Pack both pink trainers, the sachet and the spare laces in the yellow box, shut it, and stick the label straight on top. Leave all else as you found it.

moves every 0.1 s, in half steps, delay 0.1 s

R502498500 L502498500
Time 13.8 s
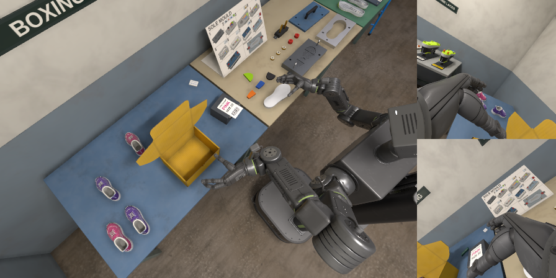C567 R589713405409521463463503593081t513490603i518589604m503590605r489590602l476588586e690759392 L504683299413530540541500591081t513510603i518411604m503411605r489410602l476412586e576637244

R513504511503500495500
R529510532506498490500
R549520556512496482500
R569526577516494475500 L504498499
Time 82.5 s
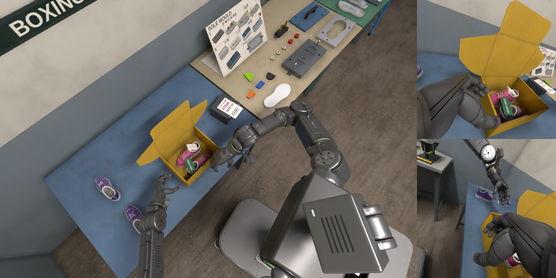C567 R518732312505598480403500476042t512512604i518566605m503566605r489567602l477569592e601709364 L467731299564557552569487429049t512492605i518430606m503430606r490429603l477428592e468687188

B487533470
B491521481
B496509491
hold
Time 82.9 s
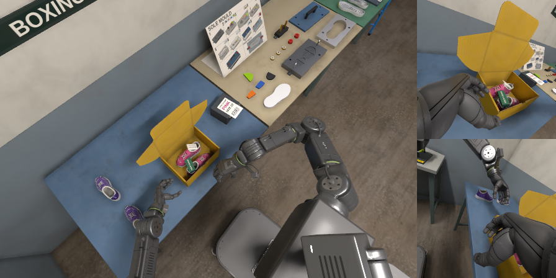C567 R521732302503598480401500486042t512512604i518566605m503566605r489567602l477569592e608709346 L468731294569557546562487422049t512492605i518430606m503430606r490429603l477428592e459687184

hold
hold
hold
hold
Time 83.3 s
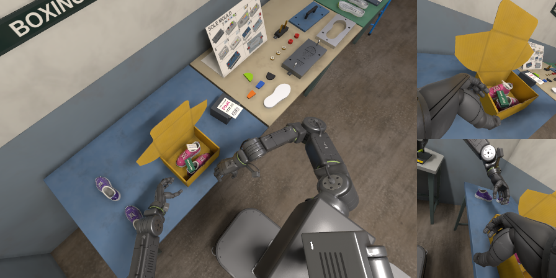C567 R521732304503598479401500486042t512512604i518566605m503566605r489567602l477569592e609709346 L469732295569557545562487422049t512492605i518430606m503430606r490429603l477428592e459687184

hold
hold
hold
R490486517503506505500 L523498494503494495500
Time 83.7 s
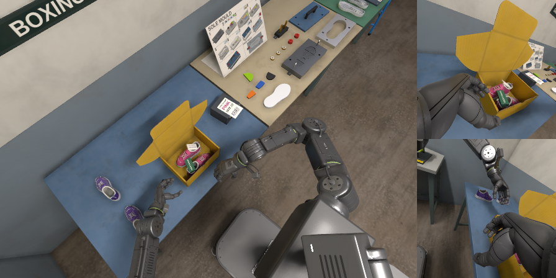C567 R521732303503598480401500486042t512512604i518566605m503566605r489567602l477569592e609709346 L469731294569557545562487422049t512492605i518430606m503430606r490429603l477428592e459687184

R476474535505512511500 L546498486505488488500
R464460554508518516500 L571498478508482483500e504490474
R459452564511520520500 L586496474511480479500e513526464
R461440574512524524500 L588498471512478474500
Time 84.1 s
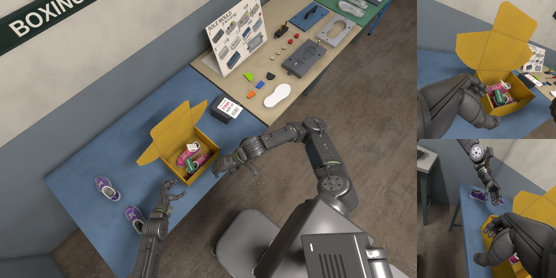C567 R518729307498598482400496491042t512512604i518566605m503566605r489567602l477569592e608708346 L474731293568553550565486426049t512492605i518430606m503430606r490429603l477428592e459685181

R470424578515528527500 L575504469515474471500
R485408580516530529500 L539514465515468471500
R501394576516532531500 L488528462515468471500
R502388572516530529500 L439538464514470474500
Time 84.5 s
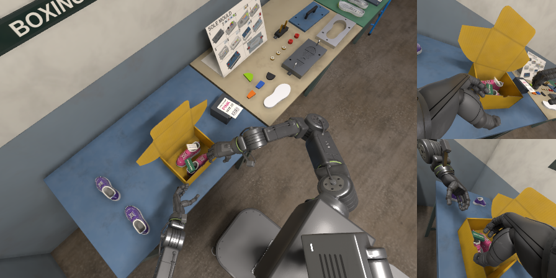C567 R512718320482598491402483504042t512512604i518566605m503566605r489567602l477569592e609704348 L486732289568539563572481434049t512492605i518430606m503430606r490429603l477428592e465698172

R487390569515528527500 L406542470513476476500
R462398570512524524500 L384536482510480481500
R437408570509520520500 L373522497508482483500
R418418566508518516500 L369502513507486488500
